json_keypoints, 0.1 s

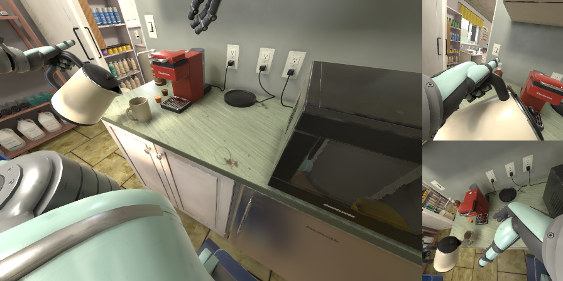R 353 336 418, -27 76 -59, 92 3 -38, 96, tips 15 -12 123, 21 106 124, 4 106 125, -13 107 122. L 264 786 246, 74 -30 -61, -55 -79 -27, 0, tips 66 -96 79, 22 -38 67, 5 -37 63, -12 -36 55. Camera 113 54 417, 57 46 -68, 63 -78 -1
{"right": {"points": [385.6, 245.1, 489.6, 299.5, 334.4, 440.6, 406.6, 338.0, 396.3], "thumb": [15.0, -12.0, 123.1], "index": [21.1, 105.6, 124.2], "middle": [4.0, 106.3, 125.3], "ring": [-12.5, 106.7, 121.6]}, "left": {"points": [175.8, 822.6, 318.9, 258.6, 778.1, 243.6, 269.6, 794.0, 249.0], "thumb": [65.6, -95.6, 79.2], "index": [22.0, -37.8, 66.7], "middle": [4.7, -37.3, 63.0], "ring": [-11.8, -35.9, 55.0]}}

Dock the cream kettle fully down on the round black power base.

{"right": {"points": [385.0, 243.1, 490.1, 298.9, 332.4, 441.3, 406.1, 336.1, 397.0]}, "left": {"points": [175.7, 821.6, 321.4, 255.6, 778.8, 242.1, 266.8, 794.6, 247.4], "thumb": [64.6, -96.1, 79.3], "index": [22.2, -39.9, 61.1], "middle": [4.8, -40.9, 57.0], "ring": [-12.5, -39.2, 51.8]}}
